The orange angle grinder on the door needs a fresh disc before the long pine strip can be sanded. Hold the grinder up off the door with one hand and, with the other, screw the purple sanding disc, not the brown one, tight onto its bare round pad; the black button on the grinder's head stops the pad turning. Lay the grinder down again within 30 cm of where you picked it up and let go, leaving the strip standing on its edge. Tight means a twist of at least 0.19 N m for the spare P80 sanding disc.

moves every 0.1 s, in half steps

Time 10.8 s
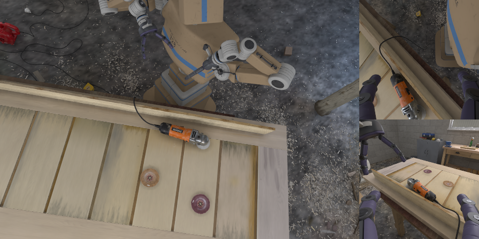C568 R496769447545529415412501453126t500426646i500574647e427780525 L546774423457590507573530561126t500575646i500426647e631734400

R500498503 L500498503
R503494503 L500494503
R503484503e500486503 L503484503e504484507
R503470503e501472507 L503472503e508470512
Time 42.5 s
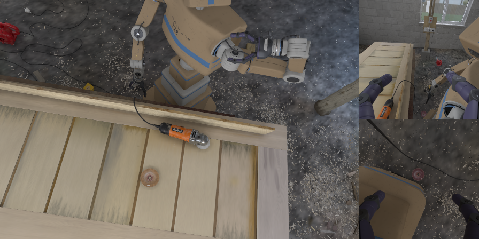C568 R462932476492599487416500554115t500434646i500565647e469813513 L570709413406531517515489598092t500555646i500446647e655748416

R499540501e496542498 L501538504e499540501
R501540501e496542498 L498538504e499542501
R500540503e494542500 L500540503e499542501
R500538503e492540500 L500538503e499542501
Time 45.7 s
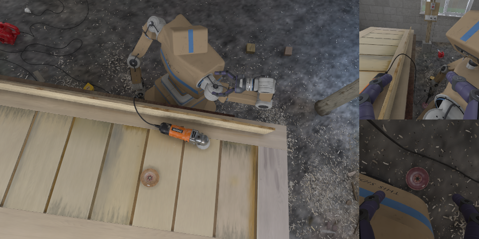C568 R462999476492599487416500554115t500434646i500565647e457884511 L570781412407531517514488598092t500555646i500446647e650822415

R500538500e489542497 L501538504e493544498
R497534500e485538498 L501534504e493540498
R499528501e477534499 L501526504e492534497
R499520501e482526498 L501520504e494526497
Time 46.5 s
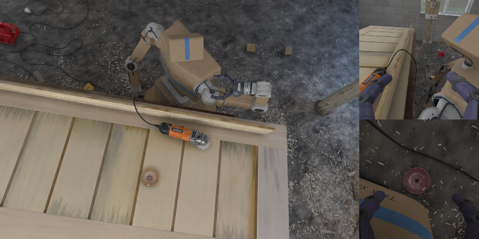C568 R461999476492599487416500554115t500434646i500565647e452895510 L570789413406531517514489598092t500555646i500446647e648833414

hold
hold
R503508503e501508499 L499506501e498506504
R504524504e499524496 L496522501e497520506
R504540504e497540494 L496538501500500497500e495536507
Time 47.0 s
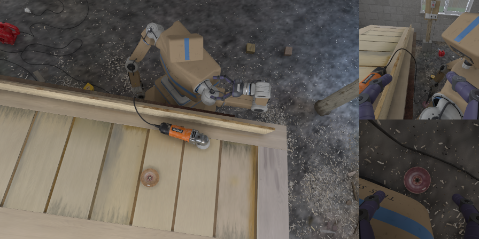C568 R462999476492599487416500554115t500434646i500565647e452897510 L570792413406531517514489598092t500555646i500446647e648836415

R503550503e500548492 L499548501e494548505
R500550500500500500500e500548492 L500548503e494552505
R499544499e495544491 L501544504e494550503
R499536499e486540494 L501538504499500501500e493546501
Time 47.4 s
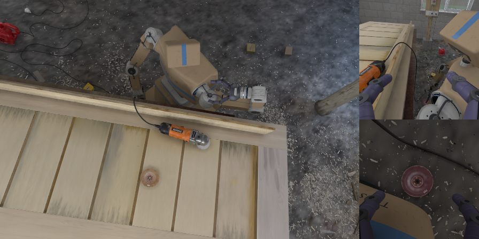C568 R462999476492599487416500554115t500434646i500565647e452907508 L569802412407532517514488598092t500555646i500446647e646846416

R497522497e473532494 L504524504e492536497
R494506497499500501500e480514496 L505508506e494516497
Le499502499
hold
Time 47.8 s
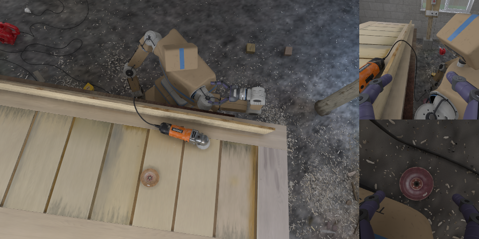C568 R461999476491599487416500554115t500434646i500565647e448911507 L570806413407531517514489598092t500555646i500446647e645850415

R501500501
R500500500
R501502501 L499502501
R506514503e502514496 L497512500e498510504
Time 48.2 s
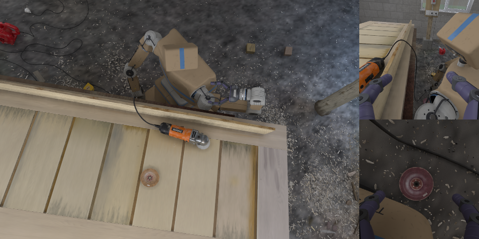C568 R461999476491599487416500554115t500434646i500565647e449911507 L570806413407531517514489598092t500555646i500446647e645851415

R506526503e496528493 L497524500e496522504
R501530501e492534494 L499530501e494530503
R504504504e507504502 L500500500
hold
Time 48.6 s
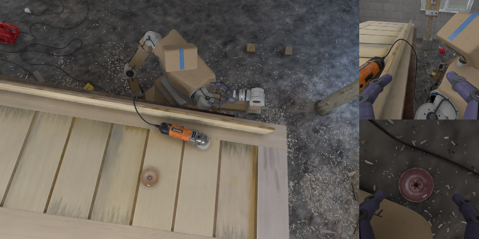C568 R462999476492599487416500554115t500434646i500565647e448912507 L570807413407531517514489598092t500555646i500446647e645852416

L500498503
hold
hold
R500498500
L500502497500494500500
